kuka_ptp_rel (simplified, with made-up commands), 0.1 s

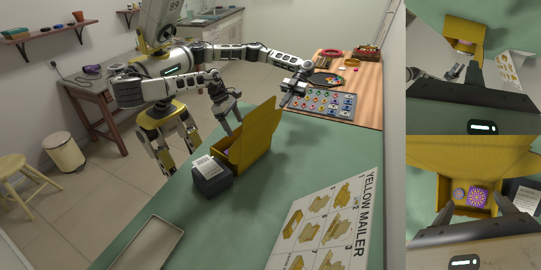R joints 108 20 -103 106 79 -70 74, 468 -1 177, 42 13 -90, 27 -96 -1, 89. L joints 81 51 -87 55 148 -87 85, 528 265 164, -4 -87 -50, 100 -5 0, 0. Torso joints 396. Base. Camera 875 -536 672, -59 52 -62, 72 69 -10

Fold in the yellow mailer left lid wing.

R: PTP_REL {A1 1.17, A2 1.07, A3 0.43, A4 0.28, A5 1.76, A6 1.17, A7 -4.62}
L: PTP_REL {A1 -0.08, A2 -0.02, A3 0.00, A4 -0.08, A5 0.02, A6 -0.01, A7 -0.11}
L: GRIP(0.1)
